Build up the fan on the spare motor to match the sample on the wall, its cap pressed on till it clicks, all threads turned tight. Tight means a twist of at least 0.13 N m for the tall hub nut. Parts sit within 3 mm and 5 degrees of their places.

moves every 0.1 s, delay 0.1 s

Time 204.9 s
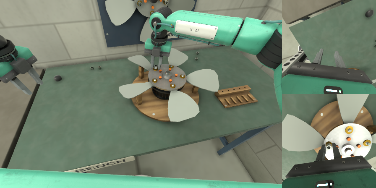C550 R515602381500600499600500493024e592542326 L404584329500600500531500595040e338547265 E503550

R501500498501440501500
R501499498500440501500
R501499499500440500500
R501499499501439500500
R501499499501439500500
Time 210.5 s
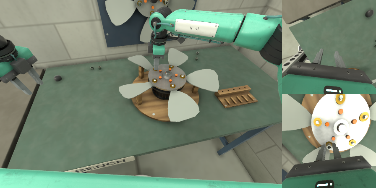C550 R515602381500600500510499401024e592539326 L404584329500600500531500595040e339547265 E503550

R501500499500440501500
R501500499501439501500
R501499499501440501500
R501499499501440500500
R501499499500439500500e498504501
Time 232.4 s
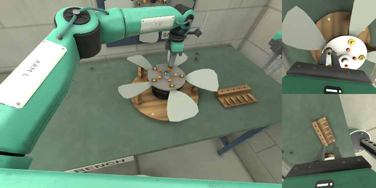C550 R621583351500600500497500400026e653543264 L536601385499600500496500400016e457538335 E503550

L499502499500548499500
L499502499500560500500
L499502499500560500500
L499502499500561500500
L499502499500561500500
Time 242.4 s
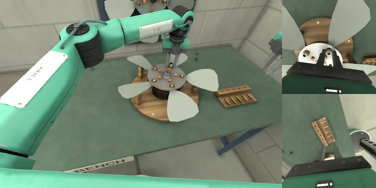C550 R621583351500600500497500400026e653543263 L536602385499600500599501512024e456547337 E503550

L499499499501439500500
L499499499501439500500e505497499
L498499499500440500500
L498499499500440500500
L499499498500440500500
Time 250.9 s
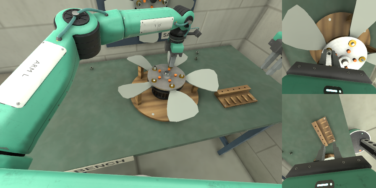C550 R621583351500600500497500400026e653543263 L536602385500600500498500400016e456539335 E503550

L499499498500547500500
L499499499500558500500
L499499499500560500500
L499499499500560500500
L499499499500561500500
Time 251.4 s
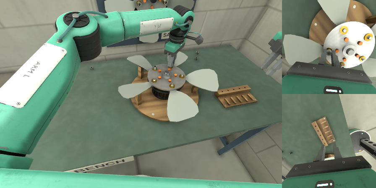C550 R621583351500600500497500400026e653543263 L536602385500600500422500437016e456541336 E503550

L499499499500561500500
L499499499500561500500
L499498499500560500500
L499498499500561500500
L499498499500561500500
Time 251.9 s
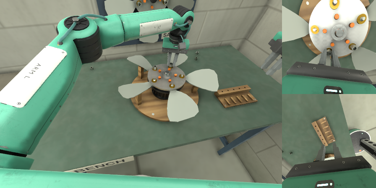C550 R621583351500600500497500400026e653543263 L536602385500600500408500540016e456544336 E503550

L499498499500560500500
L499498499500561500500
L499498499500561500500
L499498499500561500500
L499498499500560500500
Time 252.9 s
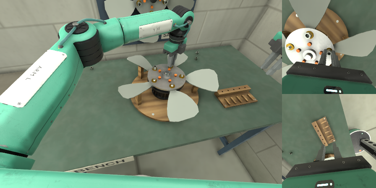C550 R621583351500600500497500400026e653543263 L536602385500600500585500552016e455547336 E503550

L499498498500561501500
L499498498499561500500
L499498498499556500500
L499498498500536500500
L499498498500514500500
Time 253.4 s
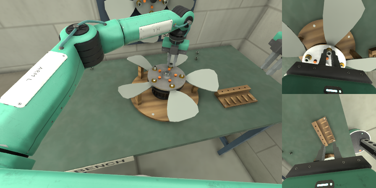C550 R621583351500600500497500400026e653543263 L536602385500600500588500453016e455548337 E503550

hold
hold
L499498498500500500510
L499498498500500500508
hold
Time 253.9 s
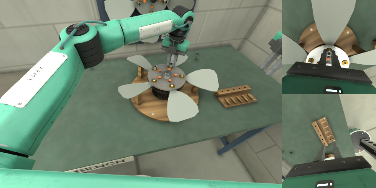C550 R621583351500600500497500400026e653543263 L536602385500600500586500449026e455548337 E503550

hold
L498499500500496500500
L498499499500476500500
L498499499500454500500
L499499499500442500500
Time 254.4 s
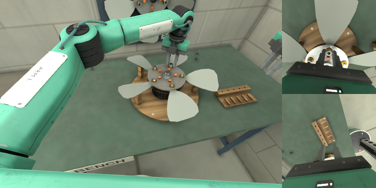C550 R621583351500600500497500400026e653543263 L536602385500600500595500469024e456547337 E503550

L499499499501440500500
L499499498501439500500
L499498498500439500500
L499498499500439500500
L499499499500439500500e504497498
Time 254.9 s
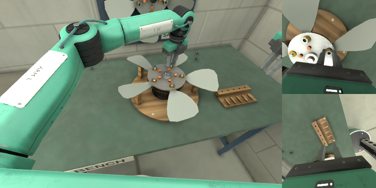C550 R621583351500600500497500400026e653543263 L536601385499600500572501570024e456546336 E503550

L499499499501440500500
L498499498501440500500
L499499498501439500500
L498499499500439500500
L499499499500439500500
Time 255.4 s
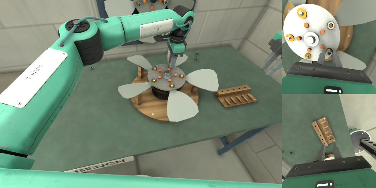C550 R621583351500600500497500400026e653543263 L536602385499600500472500596024e456545336 E503550

L499499499501439500500
L499498499501440500500
L499498499501440500500
L498499499501439500500
L499499498500439500500
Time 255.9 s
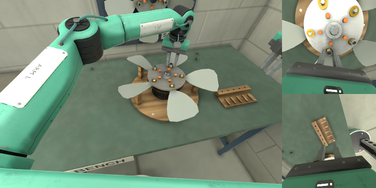C550 R621583351500600500497500400026e653543263 L536602385499600500402499519024e456543336 E503550

L499499498500439499500
L499499499500440500500e506495498
L498499499500440500500
L499498498501440500500
L499499498501440500500
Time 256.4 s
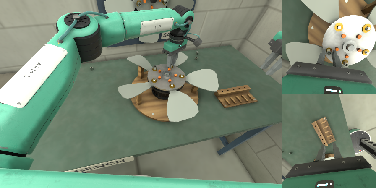C550 R621583351500600500497500400026e653543263 L536602385500600500438500421024e456540336 E503550

L499499499500444500476
L499499499500463500500
L499499499500485500500
hold
L499499498500504500500
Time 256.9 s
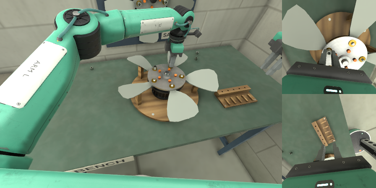C550 R621583351500600500497500400026e653543263 L536602385499600500499500400016e457539335 E503550

L499499498500524500500
L499499498500546500500
L499499498500557500500
L499499499500559500500
L499499499499559500500
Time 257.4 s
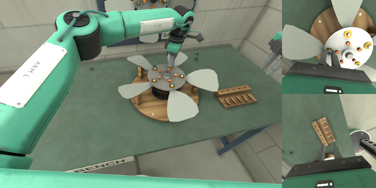C550 R621583351500600500497500400026e653543263 L536602385499600500439500421016e456541336 E503550

L499499499499559500500
L499499499500560500500
L499499499500560500500
L499499499500559500500
L499498499499559500500
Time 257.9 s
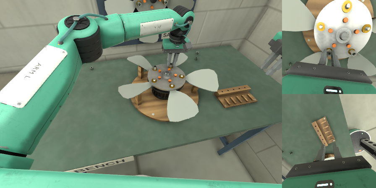C550 R621583351500600500497500400026e653543263 L536602385499600500401499516016e456543336 E503550

L499498499499559500500
L499498499500560500500
L499498499500560499500
L499498499500560499500
L499498499500560499500
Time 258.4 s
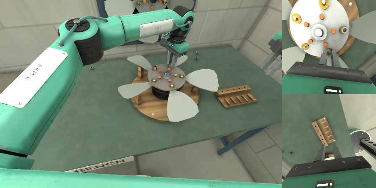C550 R621583351500600500497500400026e653543263 L536602385499600500466500594016e456545336 E503550

L499498499499560500500
L499498498499559500500
L499498498499560500500
L499498498499559500500
L499498498499557500500
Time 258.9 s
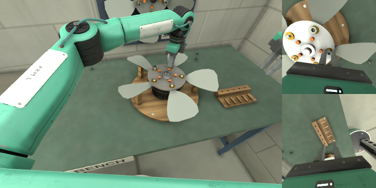C550 R621583351500600500497500400026e653543263 L536602385499600500567500574016e456546336 E503550

L499498498499548500500
L499498498499538500500
L499498498500527500500
L499498498500520500500
L499498498500511500500
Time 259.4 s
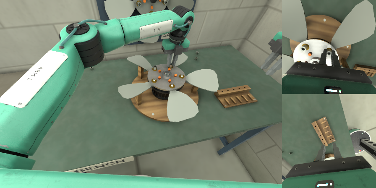C550 R621583351500600500497500400026e653543263 L536602385499600500599501513016e456547336 E503550

hold
L499498498500502500500
hold
hold
L499498498500501500510
hold
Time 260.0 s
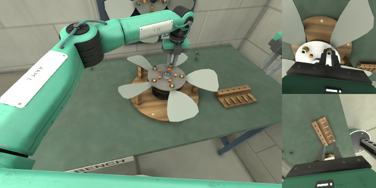C550 R621583351500600500497500400026e653543263 L536602385499600500600501508016e456547336 E503550

hold
hold
L498498500
L498490499
L495482500
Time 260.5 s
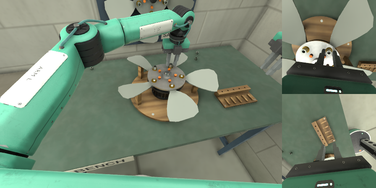C550 R621584351500600500497500400026e653543263 L536600385499600500600501507026e456546336 E503550

L477484504500496499503
L457492510500491500504
L444497515500489500500
L443497514500489500500
L445498513500489500500
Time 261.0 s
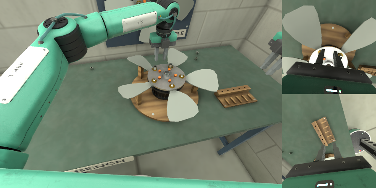C550 R621583351500600500497500400026e653543263 L516596390500600500598500520030e438544338 E503550

L446498513500489500500
L446499513500489500500
L444499514500489500500
L445500513499489500500
L445500513499489500500e468499493
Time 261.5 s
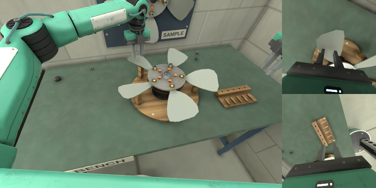C550 R621583351500600500497500400026e653543263 L489596398500600500592500540030e417544337 E503550

L446502513500490500500
L446505513501490500500
L447513513500489500500
L448518513500489500500
L449520512500490500500
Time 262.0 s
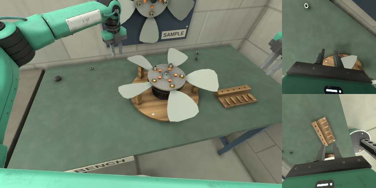C550 R621583351500600500497500400026e653543263 L462601406500600500583500556030e402546334 E503550

L449521512500490500500
L450521512500490500500
L450522512500490500500
L450522512500490501500
L450521512501490501500
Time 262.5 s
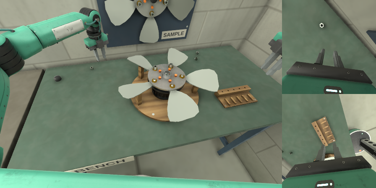C550 R621583351500600500497500400026e653543263 L436612413500600499571500570030e392553330 E503550

L450522512501490500500
L453520511500491500500
L469517506500494500500
L489512502
L499507499
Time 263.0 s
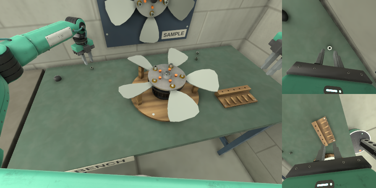C550 R621583351500600500497500400026e654543263 L418622418500600500562500579030e390558329 E503550

L501503498
L500501498
hold
hold
hold
hold
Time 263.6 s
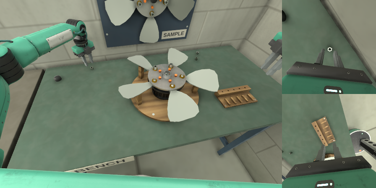C550 R621583351500600500497500400026e653543263 L418624418500600500562500579030e390559329 E503550

L500499499
L501499499
hold
L500499499
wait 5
L501510499500495500500
L502520499500490500500
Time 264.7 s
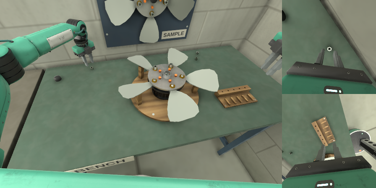C550 R621583351500600500497500400026e653543263 L419624418500600500561500579030e390559329 E503550

L501523499500492500500
L500517499
L499509499501499500500
L499503499
L499500498
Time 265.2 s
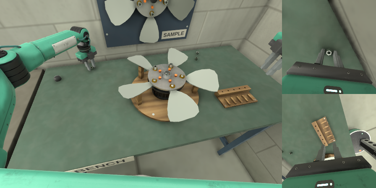C550 R621583351500600500497500400026e653543263 L419633418500600500554500584030e391563329 E503550

hold
hold
L500499499500500500470
hold
hold
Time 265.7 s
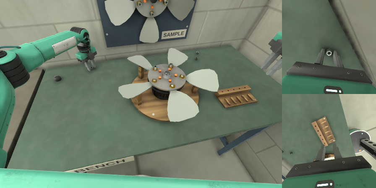C550 R621583351500600500497500400026e653543263 L419633418500600500554500584018e391563329 E503550

L499499499
hold
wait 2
L500492498
L501483498500499500500
L506467496500495500500
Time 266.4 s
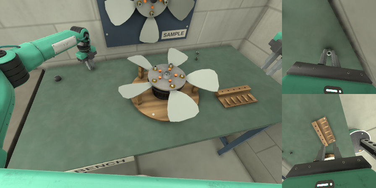C550 R621583351500600500497500400026e653543263 L420630418500600500553500585016e391562329 E503550

L515457493500490500500
Re499500503 L529460487500482500500e502478501
L541471483500474500500
L546477481500471500500
L547477481500470499500
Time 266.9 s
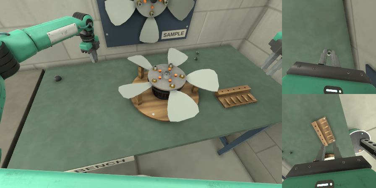C550 R621583351500600500497500400026e653543263 L435613412499600501521500598016e390552329 E503550

L547477480499469499500
L547477480500469499500
L547478480500470500500
L547478480500469500500
L547478480500469499500
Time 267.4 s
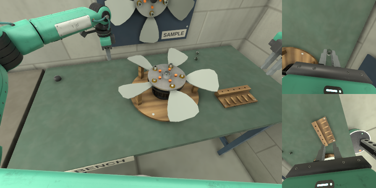C550 R621583351500600500497500400026e653543263 L460601402499600500466500594016e397546332 E503550

L547479480500469499500e524486507
L548482479500469500500e528487508
L548487479500468500500e530489508
L550492479500467499500
L550496479500467499500
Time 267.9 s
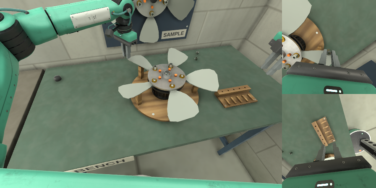C550 R621583351500600500497500400026e653543263 L486594391500600500421500561016e410539335 E503550

L551497479500467500500
L551497479500467500500
L551497478500467499500
L550497478500467499500
L550497479500467500500
